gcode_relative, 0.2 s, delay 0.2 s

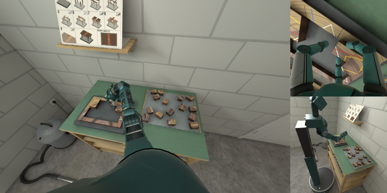R 540 381 77, -1 26 -97, 2 -97 -26, 53, tips 0 -39 153, 28 16 152, -28 16 153. Base. Camera 106 16 731, 64 13 -75, 20 -98 0

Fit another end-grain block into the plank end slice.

G91 G1 X0.0 Y0.0 Z0.0 A0.0 B0.0 C0.0 S70.2
M100 (index) 1.4 0.7 0.0
M100 (middle) -1.7 0.9 0.0
